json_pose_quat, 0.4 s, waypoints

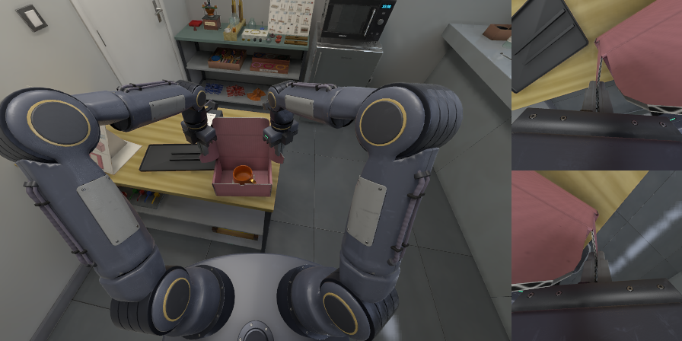R 504 -85 194, -1 -4 -100, 56 -83 3, 2. L 506 187 194, -2 4 -100, -58 -81 -2, 2. Base. Head 0 54. Camera 46 0 718, 58 0 -81, 0 -100 0
{"right": {"position": [0.504, -0.085, 0.194], "rotation": [0.017, 0.956, 0.292, -0.011], "gripper": 0.002}, "left": {"position": [0.506, 0.187, 0.194], "rotation": [0.015, -0.952, 0.306, 0.015], "gripper": 0.002}, "base": [0.000, 0.000, 0.000], "head": [-0.001, 0.949]}

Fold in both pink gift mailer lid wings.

{"right": {"position": [0.493, -0.045, 0.193], "rotation": [0.004, 0.999, -0.049, -0.017], "gripper": 0.004}, "left": {"position": [0.495, 0.149, 0.193], "rotation": [-0.002, -0.999, -0.033, 0.019], "gripper": 0.004}, "head": [-0.002, 0.947]}
